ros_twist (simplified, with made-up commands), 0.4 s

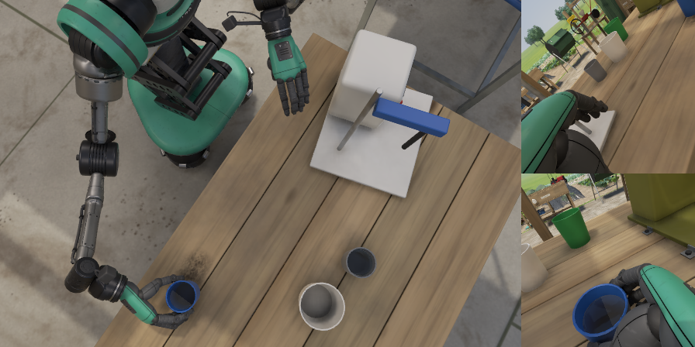R 567 -586 56, 52 64 -57, 77 -64 -1, 59, tips 15 11 124, 21 85 126, 4 85 125, -13 83 122, -28 85 109. L 499 -56 104, 22 -19 -96, -73 62 -29, 96, tips 15 12 123, 21 -106 124, 4 -106 125, -13 -107 122, -28 -104 102. Camera 676 -412 945, -13 18 -98, 84 55 -1

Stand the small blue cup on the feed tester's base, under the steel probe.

right_twist: {linear: {x: 0.001, y: 0.000, z: 0.012}, angular: {x: 0.00, y: 0.00, z: 0.00}}
right_gripper: {position: 0.043}
right_thumb: {thumb_x: 0.000, thumb_y: 0.006, thumb_z: -0.002}
right_index: {index_x: -0.002, index_y: -0.013, index_z: -0.001}
right_middle: {middle_x: 0.000, middle_y: -0.007, middle_z: -0.001}
right_ring: {ring_x: 0.000, ring_y: -0.003, ring_z: 0.000}
right_little: {little_x: 0.000, little_y: -0.010, little_z: 0.000}
left_twist: {linear: {x: 0.000, y: 0.000, z: 0.000}, angular: {x: 0.00, y: 0.00, z: 0.00}}
left_gripper: {position: 0.096}
left_thumb: {thumb_x: 0.000, thumb_y: 0.000, thumb_z: 0.000}
left_index: {index_x: 0.000, index_y: 0.000, index_z: 0.000}
left_middle: {middle_x: 0.000, middle_y: 0.000, middle_z: 0.000}
left_ring: {ring_x: 0.000, ring_y: 0.000, ring_z: 0.000}
left_little: {little_x: 0.000, little_y: 0.000, little_z: 0.000}
